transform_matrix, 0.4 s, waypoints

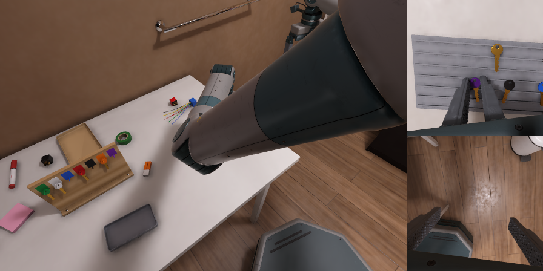R 688 -209 163, 0 0 -100, 0 -100 0, 128. L 585 201 18, 0 0 -100, -45 89 0, 19. Base. Camera 46 458 655, 64 -20 -74, -37 -93 -6
right matrix: 1.000 0.000 -0.002 0.688 0.000 -1.000 -0.001 -0.209 -0.002 0.001 -1.000 0.163; gripper: 0.128
left matrix: -0.892 -0.452 -0.003 0.585 -0.452 0.892 -0.004 0.201 0.005 -0.002 -1.000 0.018; gripper: 0.019
base: 0.000 0.000 0.000

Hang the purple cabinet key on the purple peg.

right matrix: 1.000 0.000 -0.001 0.689 0.000 -1.000 -0.001 -0.209 -0.001 0.001 -1.000 0.164
left matrix: -0.892 -0.453 -0.003 0.585 -0.453 0.892 -0.006 0.201 0.005 -0.004 -1.000 0.030; gripper: 0.012
base: 0.000 0.000 -0.001
